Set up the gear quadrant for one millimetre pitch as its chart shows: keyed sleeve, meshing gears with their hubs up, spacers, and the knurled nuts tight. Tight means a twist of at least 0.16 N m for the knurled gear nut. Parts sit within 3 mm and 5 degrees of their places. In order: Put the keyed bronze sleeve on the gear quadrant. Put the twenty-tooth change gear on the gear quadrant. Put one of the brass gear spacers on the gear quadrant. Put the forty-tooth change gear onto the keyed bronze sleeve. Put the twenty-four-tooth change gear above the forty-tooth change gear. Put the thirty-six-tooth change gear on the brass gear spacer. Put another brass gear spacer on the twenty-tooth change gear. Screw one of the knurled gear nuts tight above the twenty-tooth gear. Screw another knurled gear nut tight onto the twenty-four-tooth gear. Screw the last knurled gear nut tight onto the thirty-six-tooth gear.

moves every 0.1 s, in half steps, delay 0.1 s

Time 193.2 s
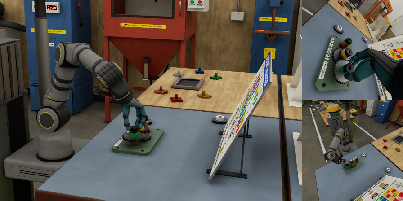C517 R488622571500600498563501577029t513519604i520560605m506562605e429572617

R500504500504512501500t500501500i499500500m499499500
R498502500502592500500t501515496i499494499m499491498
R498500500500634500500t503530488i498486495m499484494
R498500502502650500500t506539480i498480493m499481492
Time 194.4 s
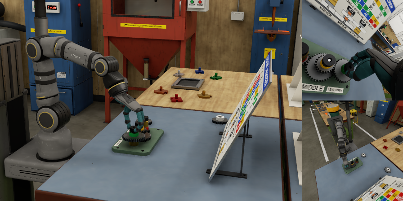C517 R487622571499600501572502430022t512524604i520559605m504558604e402569629

R504500499496654499500t504513496i499489497
R505498497496656499500t503516495i498488497m500493498
R503498496496658499500
R503500496496660501500t502511497i498493498m500496498
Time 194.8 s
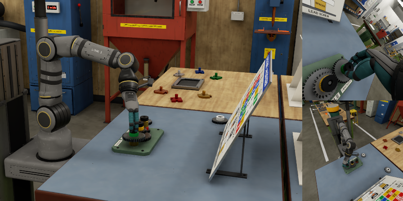C517 R488622572500600502497502400023t513523604i520558605m505557605e412568629

R503500496496660501500t501503499i500499500m501500500
R501500496497632504500t501500500i501502500m501502500
R500500498497544504500t501500500m500502501
R500500498498454502500t501500500i500503500m500503500
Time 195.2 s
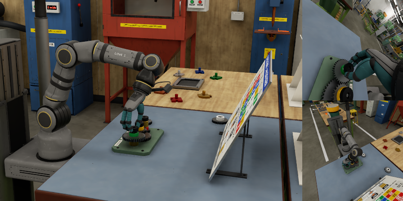C517 R488622571501600501427501432026t512520604i521559605m505558605e430572620

R498498498498388502500t501499500i500504500m500503500
R498498500498358500500i500502500
R498498500498346502500m500501500
R500498500498342500500t500500499i500499500
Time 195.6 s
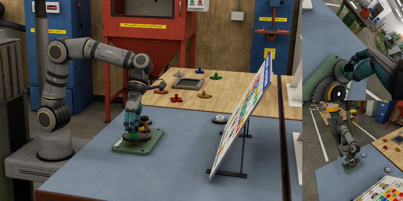C517 R488623571501600501473501404031t513519604i521562605m505561605e422569624

R500498500498344500500
R500496498496348497500t500498500
R501496496496352497500e436506492
R501496496497358495500
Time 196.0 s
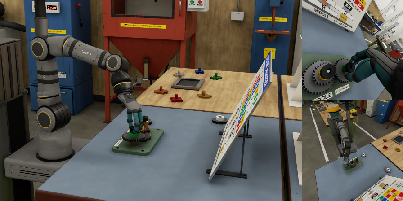C517 R488623572499600502555502416031t513518604i521561605m505561605e406568631

R501496494497358495500
R501498494499360496500
R501498496499354496500i499500500
R503496496499348496500
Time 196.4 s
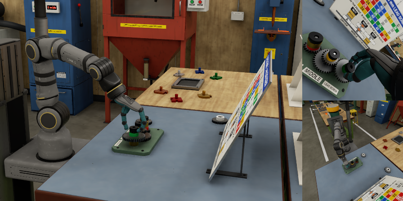C517 R487623571498600501598502478032t513517604i521562605m505562605e402569626

R504494499499344494500
R506492499499342494500i499500500m500501500
R506494499501340494500t500504500
R504500499502340498500i500501500
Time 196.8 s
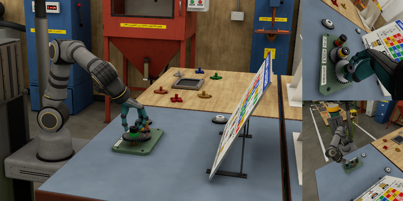C517 R488622571499600498581502558033t513517604i520562605m505562605e424570621

R502504498504370499500t500504500
R498504500504418501500t500501500
R498504500t500509498i500495499m500495499
Rt502524492i499487497m500488496
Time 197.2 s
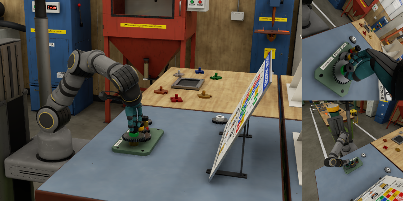C517 R488622571501600499529501596031t513520604i520563605m505563605e441579612

Rt504536483i498480494m500482493
Rt505537481i498482494m499483493
Rt504537480i498482494m499482493
R502500502500530500500i498482494
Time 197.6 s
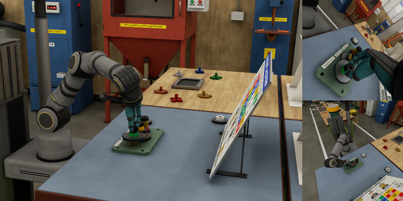C517 R488622571501600499525500597021t514524603i520557604m505558604e442580611

R502500502500578500500t504535482m500483494
R502498502500620500500t503532484i498485495m500485494
R502500502502644500500t503529487i498487496m500487495
R502500500502654498500t502525490i498489497m500490496
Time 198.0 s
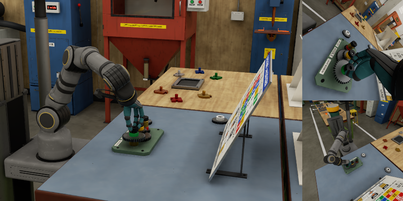C517 R488622571500600498562501579021t513524604i520557604m504558604e436576615

R500502500502658498500t501521492i499491498m501491497
R500502500502656498500t501519494i499492499m501493498
R502502498501652496500t501516495i499492499
R502500498499646496500t502516495i498491498
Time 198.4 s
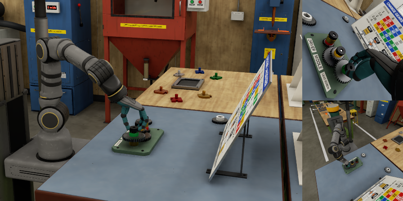C517 R487623571497600501600503505022t512525603i521559605m505560604e412569623

R504500499495642495500t502517494i498490497m500490497
R502500498495640495500
R503500496496642497500t502519494i498489497m500489497
R503500496496648497500t503523491i498487496m499487495
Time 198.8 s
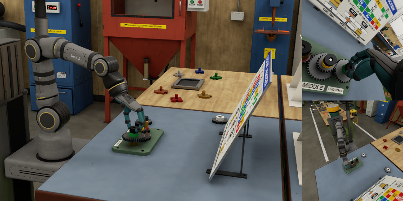C517 R488623572499600501575502433022t513525603i521559605m505560605e401569628

R501500494496654499500t503524490i498486496m499486495
R501500494494658499500
R499500494494660499500t503523491m500488496
R499500494496660499500t502518494i498490498m500491498
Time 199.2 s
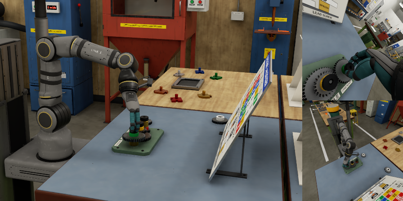C517 R488623572500600502501502400022t514524604i521558605m505558604e411568628

R499500496498660502500t500507498i499497499m500498499
R497500495498644502500t500501500i500501500m500501500
R496500497497564504500t500500499i500502500m500502500
R496500497498470502500t500500499i500503500m500503500
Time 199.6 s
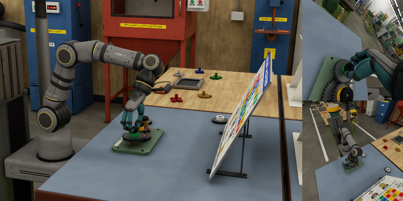C517 R488623571502600501428502431025t513521604i521558605m505559604e430572620

R496500497498396502500t501500499i500504500m500504500
R498500500498362502500i500502500m500501500
R498498500498348502500i501500500m500499500
R498498500498344500500t499502500i500499500
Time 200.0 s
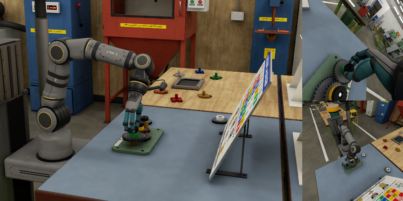C517 R488623571501600501469501405030t514519604i521561605m505562604e423570624

R498498500498344500500t499502500
R498498500498346498500t499502500
R500496498496350497500
R501496496497356495500e454504475
